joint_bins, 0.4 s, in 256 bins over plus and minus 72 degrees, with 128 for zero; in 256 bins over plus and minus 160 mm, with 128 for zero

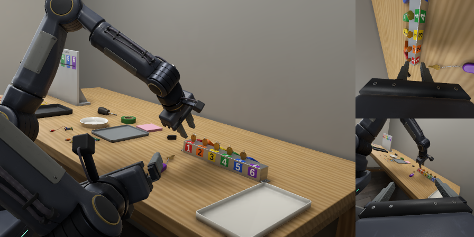R joints 8 33 2 101 64 81 21, 450 -47 151, -8 99 -7, 90 10 43, 110. L joints -1 18 -9 101 -70 55 -3, 493 437 102, 25 62 -75, -45 -61 -65, 30. Torso joints 373. Camera 626 -637 405, -15 96 -24, 98 17 6

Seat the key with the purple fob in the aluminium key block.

128 128 128 128 128 128 128 255 130 128 130 132 128 134 77 70 128
